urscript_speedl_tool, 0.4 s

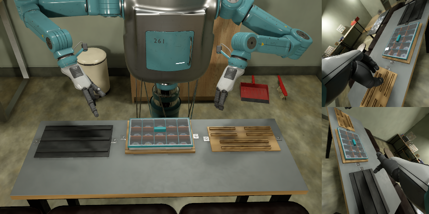R -256 651 774, 0 100 0, 60 0 -80, 0, tips 56 104 74, 20 86 126, 4 151 105. L 226 657 781, 1 100 0, 48 0 88, 26, tips 15 -26 124, 21 -67 125, 4 -67 125. Base. Camera 784, 1 66 75, 100 -1 0

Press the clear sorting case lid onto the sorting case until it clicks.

speedl(in_tool([0.000, 0.000, 0.000, 0.00, 0.00, 0.00]), a=5) # right
rq_move(254) # right
set_thumb([0.000, 0.000, 0.000]) # right
set_index([0.000, 0.000, 0.000]) # right
set_middle([0.000, 0.000, 0.000]) # right
speedl(in_tool([-0.060, 0.054, -0.015, 0.01, 0.00, 0.16]), a=5) # left
rq_move(185) # left
set_thumb([0.000, 0.000, 0.000]) # left
set_index([0.000, 0.000, 0.000]) # left
set_middle([0.000, 0.000, 0.000]) # left
set_base([0.000, 0.000, 0.000])
